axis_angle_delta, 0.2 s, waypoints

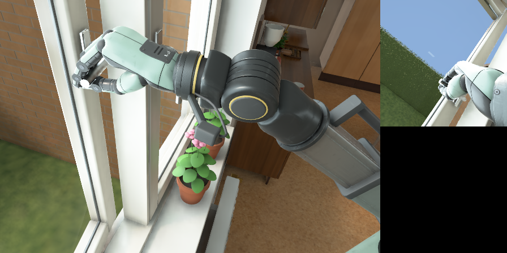R 429 673 1496, 55 57 -61, 35 51 79, 0, tips 16 50 120, 22 55 125, 5 44 123, -12 51 120. Camera 78 705 1692, 67 -41 -62, -45 -89 10

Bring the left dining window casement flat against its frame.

position: -2.8 -2.4 0.2; rotation: 0.90 -0.36 -0.24 6.3; thumb: 0.4 2.7 -1.7; index: -0.3 -2.3 -1.1; middle: 0.1 -0.9 -0.5; ring: -0.1 -0.1 0.0
